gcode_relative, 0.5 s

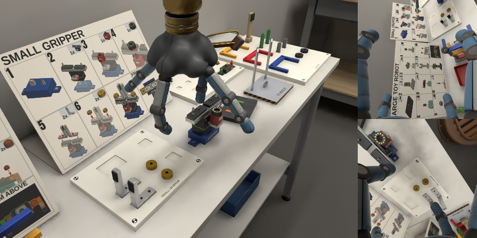R 659 -20 1015, 0 0 -100, -15 99 0, 112, tips 0 -72 179, 146 0 157, 0 59 179, -146 0 158. L 659 499 1186, 51 -70 -50, -86 -48 -19, 195, tips 0 110 179, 110 0 179, 0 -110 179, -110 0 179. Camera 296 391 1387, 55 -60 -58, -75 -67 -1

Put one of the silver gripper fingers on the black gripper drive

T1 G91 G1 X-4.6 Y94.1 Z-22.1 A0.2 B0.0 C-3.6 S69.0
T1 M100 (thumb) 0.0 19.6 0.1
T1 M100 (middle) 0.0 -18.0 0.2
T2 G91 G1 X-0.2 Y0.2 Z0.0
